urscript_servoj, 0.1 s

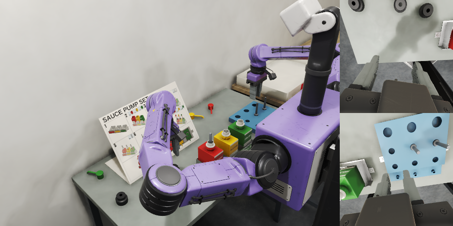R joints 132 76 53 119 -44 -108 76, 428 -328 172, 0 1 -100, -2 -100 -1, 28. L joints 153 72 42 127 -33 -111 68, 387 290 219, 0 0 -100, -26 -97 0, 68. Torso joints 717. Base. Camera -245 817 925, 63 -56 -54, -69 -72 -7
servoj([2.3114, 1.3243, 0.9310, 2.0726, -0.7730, -1.8878, 1.3180]) # right
rq_move(179) # right
servoj([2.6684, 1.2606, 0.7274, 2.2095, -0.5823, -1.9331, 1.1840]) # left
rq_move(71) # left
set_torso([0.717])
set_base([0.000, 0.000, 0.0000])

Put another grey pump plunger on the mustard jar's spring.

servoj([2.2606, 1.3822, 0.8943, 1.9669, -0.8740, -1.8455, 1.1459]) # right
servoj([2.6682, 1.2597, 0.7273, 2.2095, -0.5824, -1.9332, 1.1844]) # left
set_base([0.000, 0.000, -0.0004])
